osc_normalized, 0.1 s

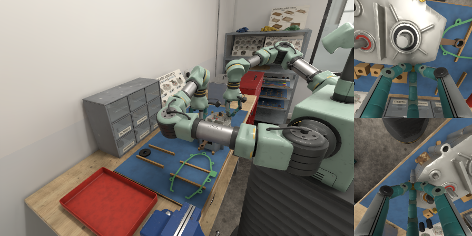R 445 -56 136, 0 0 -100, 74 67 0, 6, tips 0 -12 147, 10 6 147, -10 4 147. L 489 138 136, 0 0 -100, -86 52 0, 7, tips 0 12 146, 10 -5 147, -9 -5 146. Base. Camera -47 655 567, 72 -51 -47, -60 -80 -6

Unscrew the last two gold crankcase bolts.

[0.003, 0.000, -0.004, 0.000, 0.000, 0.000, 0.91, 0.000, -0.012, 0.003, 0.010, 0.009, 0.003, -0.013, 0.009, 0.006, 0.000, 0.000, -0.006, 0.000, 0.000, 0.000, 0.90, 0.000, 0.010, 0.000, 0.010, -0.007, 0.004, -0.007, -0.004, 0.001, 0.000, 0.000, 0.000]
